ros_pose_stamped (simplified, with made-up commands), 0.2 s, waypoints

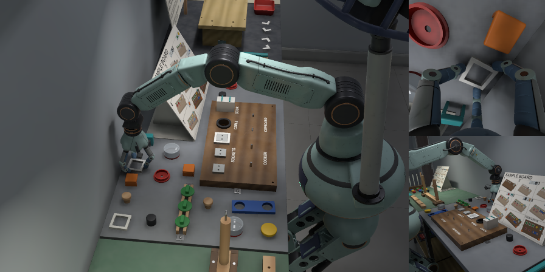R 630 -21 765, 0 0 -100, 99 -10 0, 59, tips 0 -32 147, 35 20 147, -35 20 147. Base. Camera 263 1241 1982, 8 -76 -64, -99 -10 0
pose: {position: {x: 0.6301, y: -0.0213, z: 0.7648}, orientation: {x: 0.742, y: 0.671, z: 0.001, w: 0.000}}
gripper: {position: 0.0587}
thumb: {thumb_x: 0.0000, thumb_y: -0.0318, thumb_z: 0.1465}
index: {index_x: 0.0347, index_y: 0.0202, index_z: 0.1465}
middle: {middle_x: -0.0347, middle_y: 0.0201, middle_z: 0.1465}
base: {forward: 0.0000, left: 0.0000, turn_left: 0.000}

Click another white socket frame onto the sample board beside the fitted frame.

pose: {position: {x: 0.6234, y: -0.0225, z: 0.7763}, orientation: {x: 0.753, y: 0.658, z: -0.002, w: 0.000}}
gripper: {position: 0.0427}
thumb: {thumb_x: 0.0000, thumb_y: -0.0195, thumb_z: 0.1420}
index: {index_x: 0.0179, index_y: 0.0105, index_z: 0.1412}
middle: {middle_x: -0.0169, middle_y: 0.0098, middle_z: 0.1408}
base: {forward: -0.0001, left: 0.0000, turn_left: 0.000}
